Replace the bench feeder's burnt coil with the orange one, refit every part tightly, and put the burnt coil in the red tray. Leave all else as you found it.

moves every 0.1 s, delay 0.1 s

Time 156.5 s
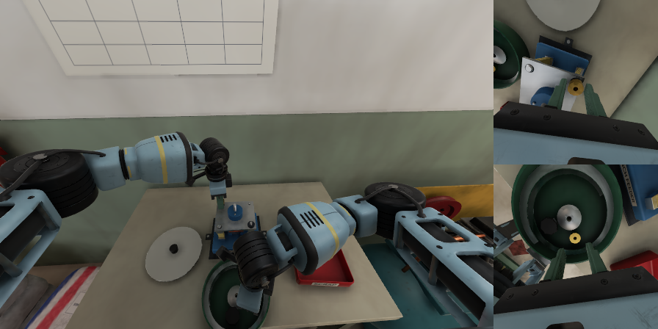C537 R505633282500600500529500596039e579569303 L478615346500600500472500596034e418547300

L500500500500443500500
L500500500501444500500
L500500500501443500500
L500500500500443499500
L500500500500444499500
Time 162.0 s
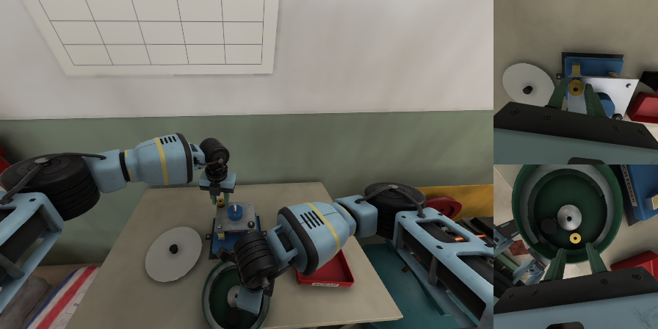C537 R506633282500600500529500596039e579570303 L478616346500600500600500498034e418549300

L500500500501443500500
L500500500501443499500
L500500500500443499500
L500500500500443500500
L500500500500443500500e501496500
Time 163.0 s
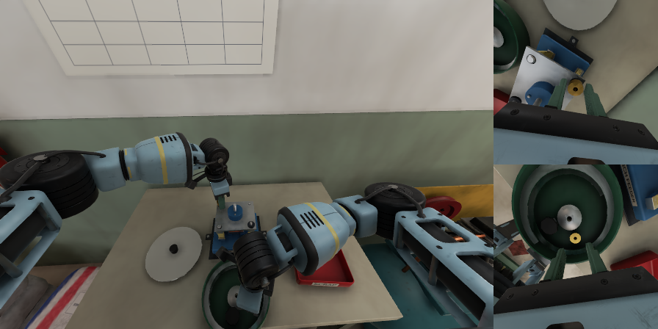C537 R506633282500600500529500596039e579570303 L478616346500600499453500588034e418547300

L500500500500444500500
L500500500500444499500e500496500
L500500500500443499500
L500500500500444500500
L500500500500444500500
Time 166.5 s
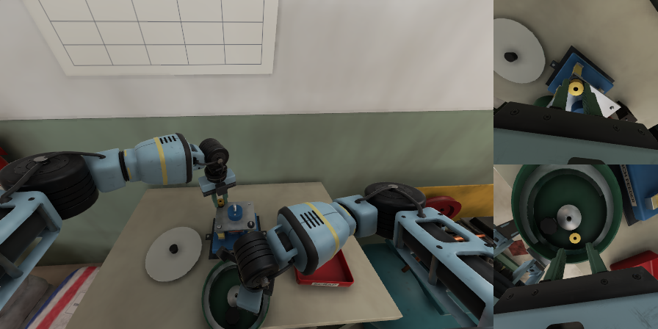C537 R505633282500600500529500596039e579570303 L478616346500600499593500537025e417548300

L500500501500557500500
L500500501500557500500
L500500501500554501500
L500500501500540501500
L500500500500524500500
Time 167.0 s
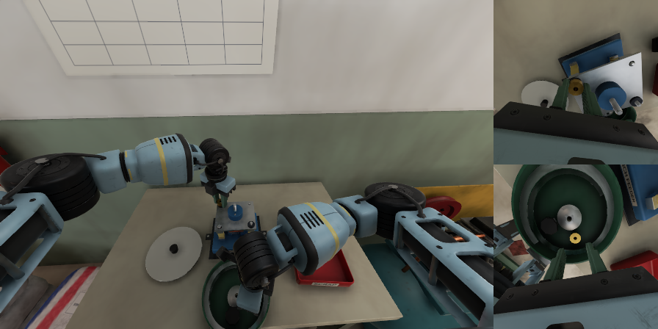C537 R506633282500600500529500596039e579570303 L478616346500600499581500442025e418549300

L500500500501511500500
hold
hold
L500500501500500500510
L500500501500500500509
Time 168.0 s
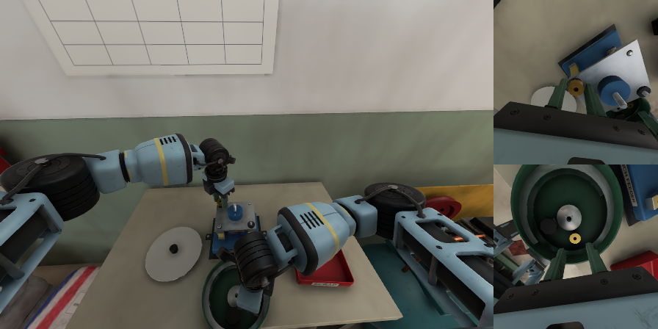C537 R506634282500600500529500596039e579570303 L478616346500600500576500435034e417549300

R500528500 L500500500500446500500e501497501
R500533500 L500500500500444500500
R501531500 L500500500500443500500
R500523500 L500499500500443499500
R500513500 L500500500500443499500
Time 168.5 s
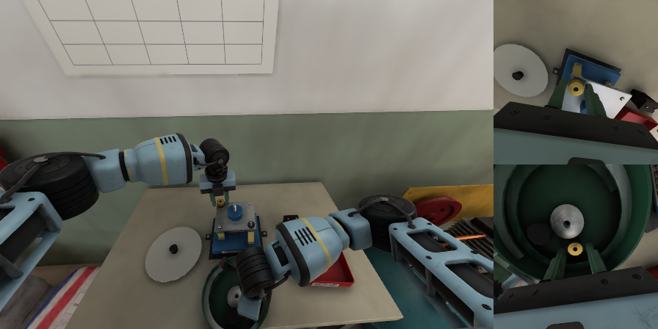C537 R506648282500600500529500596039e579577301 L478616346500600500596500528034e418548300

R500504500500500500461 L500500500500444500500
L500500501500443500500e501496500
L500500500501443500500
L500500500501443500500
L500500500500443500500
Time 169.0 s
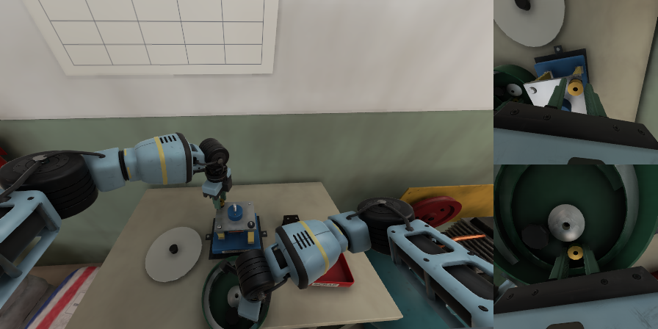C537 R506650282500600500529500596025e578578300 L478616346500600500524500597034e418547300

L500500500500443499500
L500500500500444499500
L500500500500443500500
R500499500 L500500500500443500500
R500495500 L500500500500444500500e501496500
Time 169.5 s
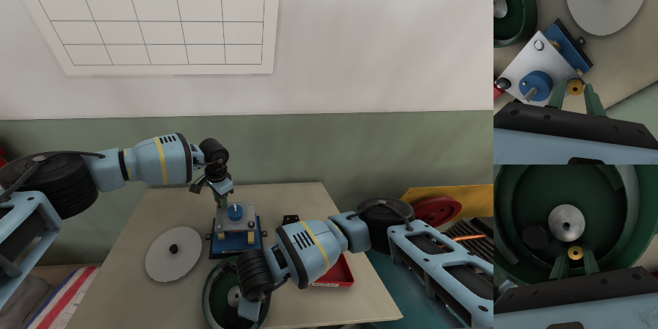C537 R506650282500600500529500596025e579578300 L478616346500600500427500569034e418548300

R500490500 L500500500500444500500
R500488500 L500500500501443500500
R500489499 L500501500501443500500
R500493500 L500500500500443500500
L500499500500446499500
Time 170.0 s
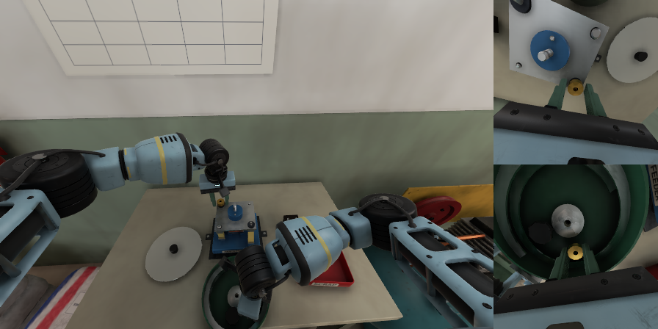C537 R506645282500600500529500596025e579576301 L478616346500600500404500472034e418547300

R500500500 L500500500500461500500
L500500500500476500500
L500500500500489500500
hold
L500500500
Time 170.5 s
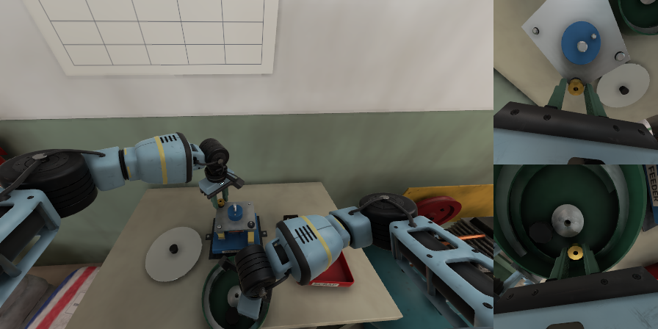C537 R506645282500600500529500596025e579576301 L478616346500600500431500428034e418547300

L500500500500501500466
hold
L500500500500500500500
hold
L500500500500503500500
L500500500500522500500
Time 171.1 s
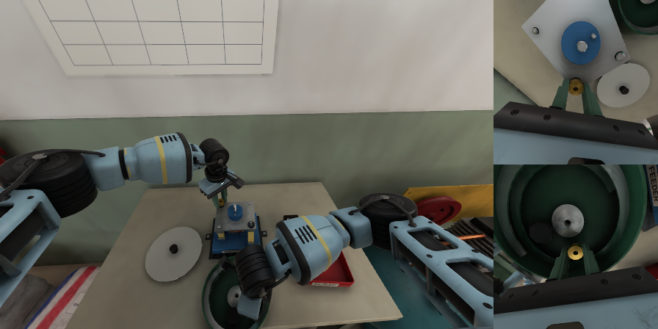C537 R506645282500600500529500596025e579576301 L478616346500600500430500428025e418547300

L500500500500542500500e500498500
L500500500500552500500
L500500500500554500500
L500500500500554500500
L500500500500554501500
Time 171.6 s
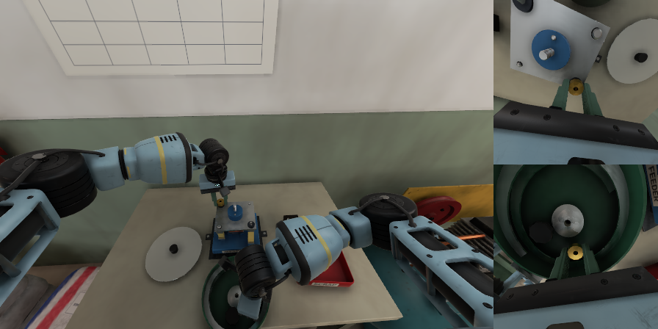C537 R506645282500600500529500596025e579576301 L478616346500600500400500491025e418547300

L500500500500554501500
L500500500500554501500
L499500500500553501500
L499500500500554501500
L499500500500554501500
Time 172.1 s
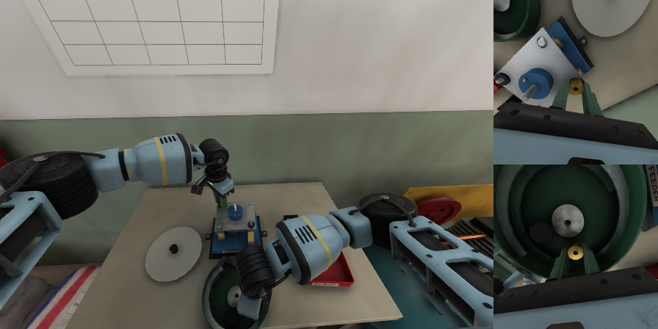C537 R506645282500600500529500596025e579576301 L478616346501600500438501578025e417548300

L499500500500554501500
L499500500500553501500
L499500500500554501500e501497500
L499500500500555501500
L499500500500554501500
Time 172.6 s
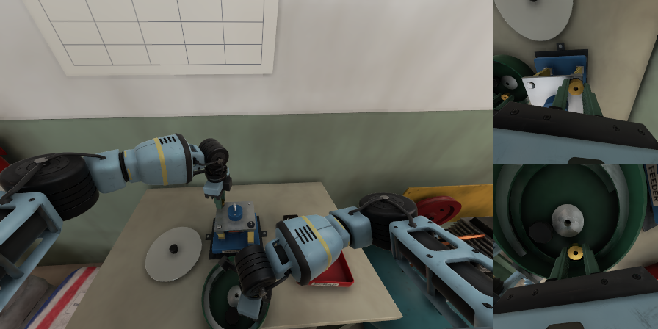C537 R505645282500600500529500596025e579576301 L478616346501600499531500595025e417548300

L499500501501554501500
L499500501501554501500
L499500501500554501500
L499500501500554501500
L500500501500554501500
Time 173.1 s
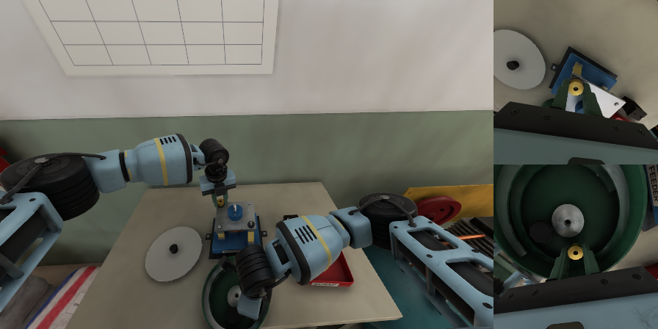C537 R506645282500600500529500596025e579576301 L478616346500600499597500525025e417549300

L500500501500550501500
L500500501501532500500
L500500501501514500500
hold
hold
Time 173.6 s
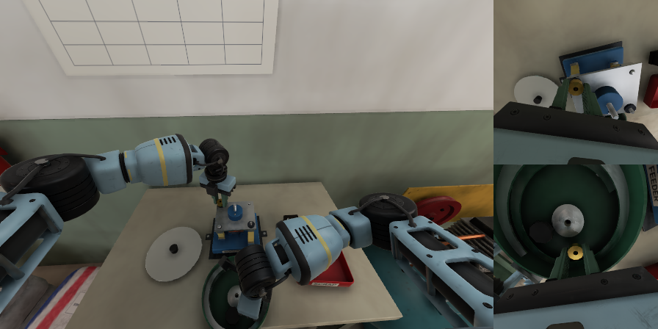C537 R505645282500600500529500596025e579576301 L478616346500600500592500461025e417549300

L500500500500519501500
L500500500500534501500
L500500500500527500500
hold
hold
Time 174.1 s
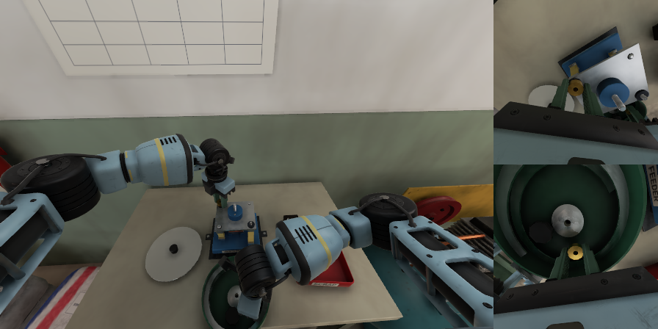C537 R505645282500600500529500596025e579576301 L478616346500600500576500434027e417549300

hold
L499501500500501501512
hold
hold
hold
hold
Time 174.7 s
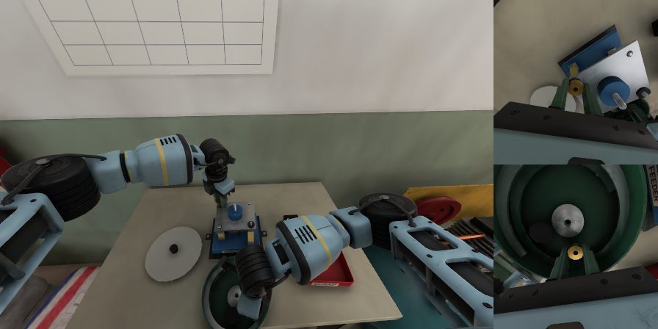C537 R505645282500600500529500596025e579576301 L478616346500600500574500433027e417549300

hold
L500500500
hold
R500493500 L500493499500500500500
R500483500 L498482497500499500500
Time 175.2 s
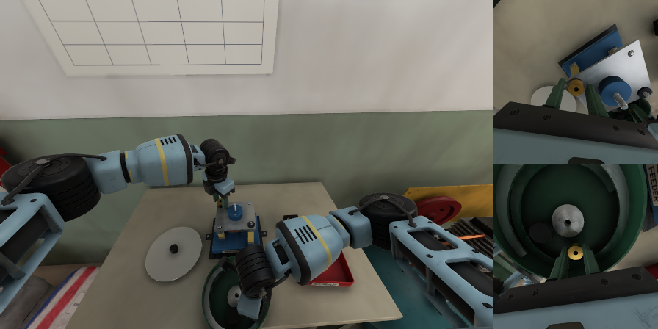C537 R506645282500600500529500596025e579576301 L478616346499600500574501433039e418549300

R500472502500501500500 L490476490500494499491
R499465506 L480480480500487499500e471484490
R498464513500501500500 L472489471500483500500
R498467522500502500500 L469494468500482500500
R499473528500503500500 L469498468499481500500
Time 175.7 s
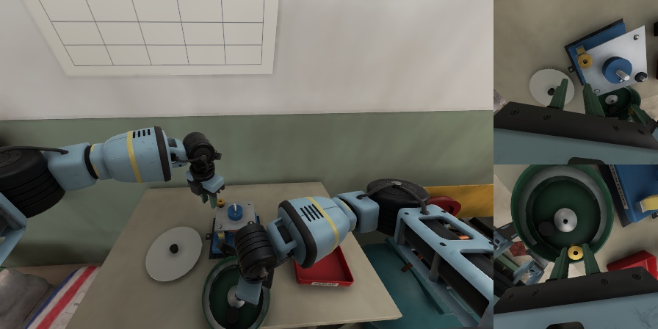C537 R505630286500600500530500595025e580568304 L469607337500600501585500448030e406543296

R499475533500503500500 L469498469499481500500
R499477534500503500500 L469498469499481500500
R499478535500503500500 L469498468500481500500
R498480535500503500500 L469498468500481500500
R497483536500504500500 L469498468499481500500
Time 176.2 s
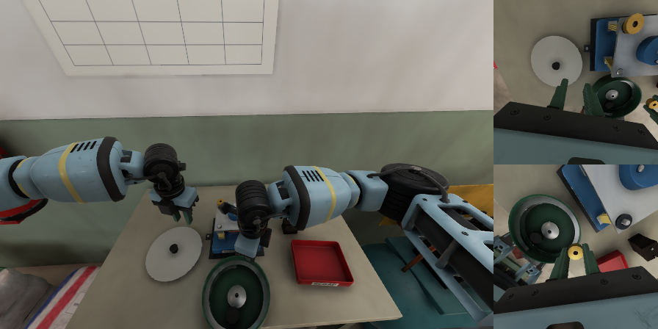C537 R505617304500600500536500593025e582558305 L452606320500600501598500481030e387542285

R496487537500504500500 L473498472499484500500
R496491539500503500500 L478498478500487500500
R496493537501503500500 L486499485500491500500
R496495532
R497497522501502500500 L499500499
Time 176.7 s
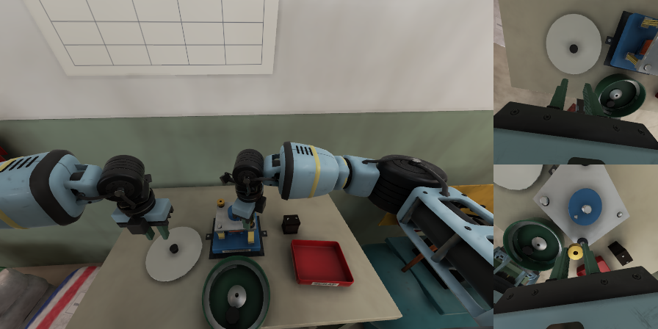C537 R502611323500600500541500591025e578554306 L441605308500600500600500505030e374542271

R499499510 Le501496502
hold
hold
hold
hold
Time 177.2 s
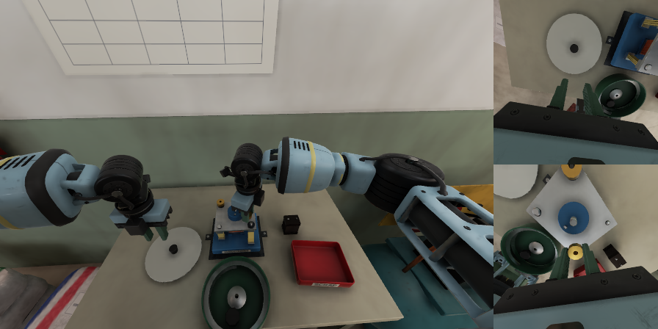C537 R502610327500600501542499591025e576553306 L441605307500600500600500505030e373541271

hold
hold
R499501500
hold
R500500500
hold
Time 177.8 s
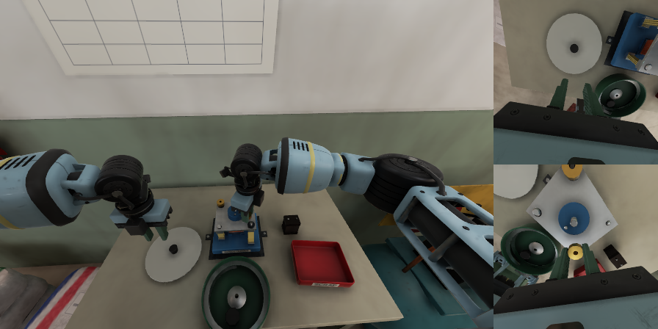C537 R502611327500600501542499591025e576554306 L441605307500600500600500505030e373541271

R501500499
R503502497
R505504495
R506505494
R506506494
R504509496499500500500
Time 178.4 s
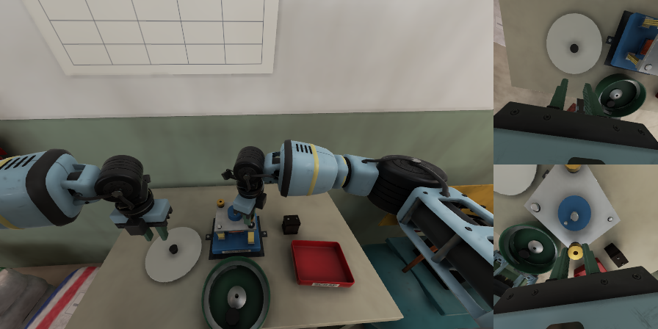C537 R504612325500600501542499591025e578554306 L440605307500600500600500505030e373541271

R502512499
R500509500
hold
hold
R500502500500523500500
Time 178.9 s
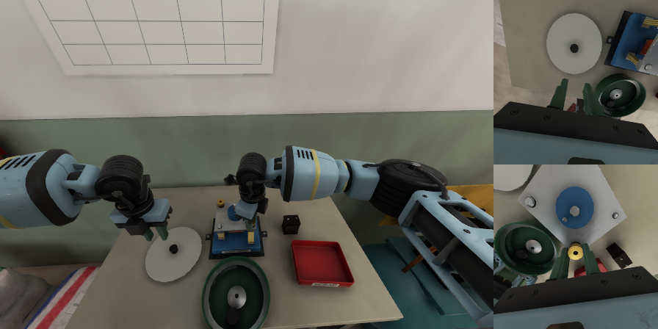C537 R505616324500600500542500591025e579556306 L440605307500600500600500505030e373541271

R500502500501546500500
R500502500501557500500
R500502500501557500500
R500502500501557500500
R500502500501558500500
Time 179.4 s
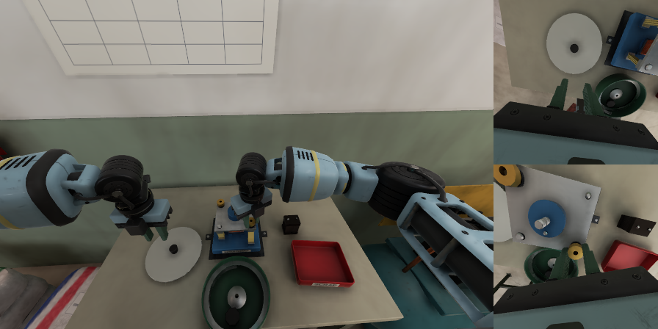C537 R505616324500600499592500539025e579558305 L441605307500600500600500505030e373541271

R501502500501558500500
R501502500501557500500
R501502500501558499500
R501502500501557499500
R501502500501557499500
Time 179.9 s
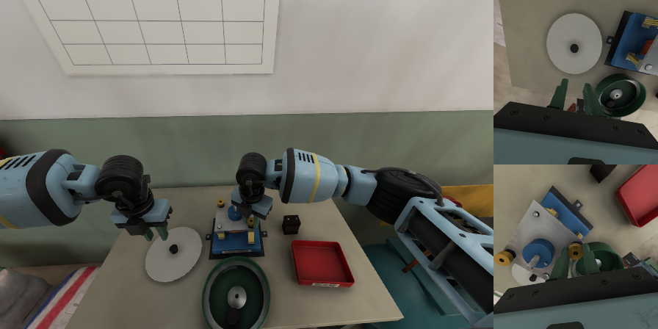C537 R504616324500600499580500440025e579561305 L441605307500600500600500505030e373541271

R501502500501557499500
R501502499501558500500
R502502499501558500500
R502502499501557499500
R501502499501558499500
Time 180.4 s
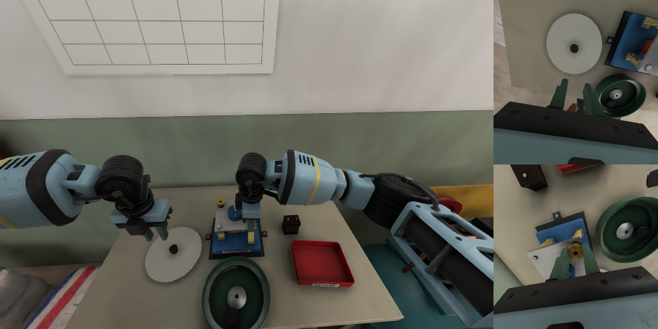C537 R504616324499600500488500401025e579565304 L441605307500600500600500505030e373541271

R501502498501557500500
R501502498501557500500
R501502498500557499500
R501502498500557499500
R501503498500557500500
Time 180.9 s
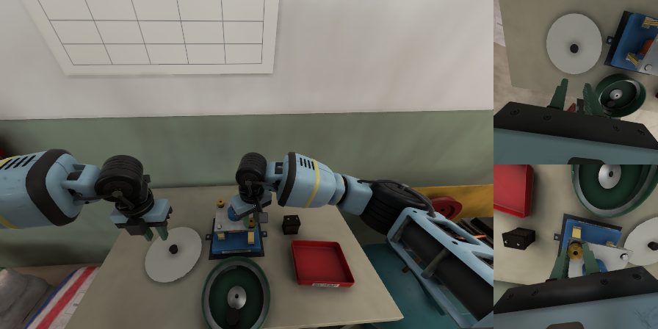C537 R504616324500600500408500461025e578569303 L440605307500600500600500505030e373541271

R501503498500558500500
R501503498500557499500
R500503497500558499500
R500503497500558500500
R500503498500555500500
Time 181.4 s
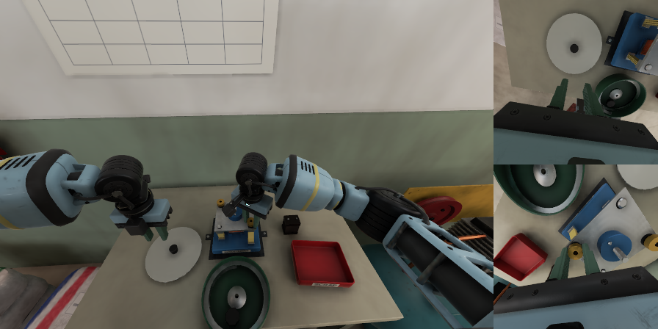C537 R505616325499600500420500560025e577574302 L440605307500600500600500505030e373541271

R500503498500543499500e499502498
R500503498500528500510
R500503498500514500509
hold
hold
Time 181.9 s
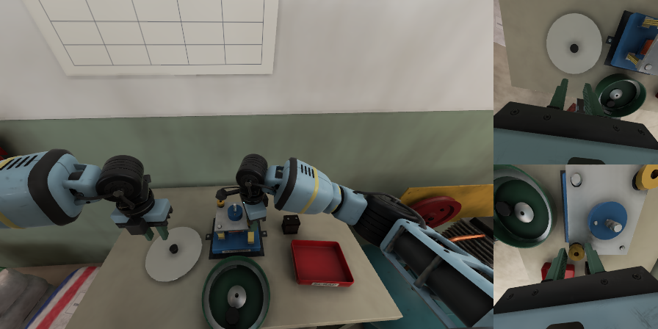C537 R505617324499600500473500596034e577577301 L440605308500600500600500505030e373541271

R500499500500496500500
R500500500500477500500
R500500500500456500500
R500500500500445500500
R500499501500444500500
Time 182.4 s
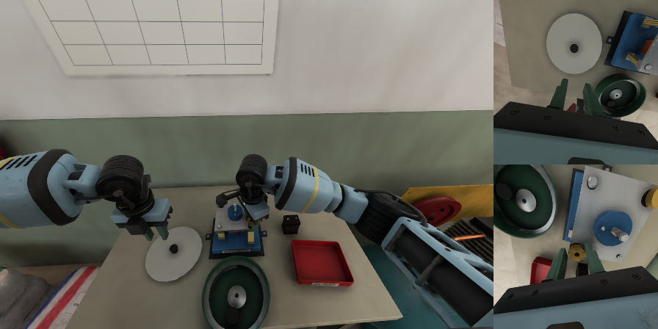C537 R505617324500600500444500583034e577575302 L440605308500600500600500505030e373541271

R500500500499444499500
R500500500499444499500
R499500500499444500500
R500500500500444500500
R500500500500443500500
